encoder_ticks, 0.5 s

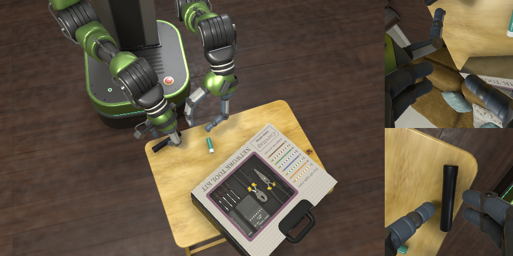R joints -26 30 82 6 -72 170, 634 65 672, 0 0 -100, -81 -59 0, 31, tips 0 -25 145, 12 23 147, -12 23 147. L joints 0 16 112 -7 -91 -85, 656 163 767, 55 -54 -63, 27 84 -48, 36, tips 0 27 145, 12 -26 146, -12 -26 146. Torso joints 370. Camera 1073 53 1573, -45 10 -89, 19 98 1
1748,2387,2979,2121,1228,3987,31,0,-25,145,12,23,147,-12,23,147,2052,2227,3327,1969,1014,1079,36,0,27,145,12,-26,146,-12,-26,146,370

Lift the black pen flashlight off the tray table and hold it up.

1746,2379,2964,2115,1257,3991,31,0,-25,145,12,23,146,-12,24,146,2052,2227,3327,1969,1014,1079,36,0,27,145,12,-25,146,-12,-25,146,370
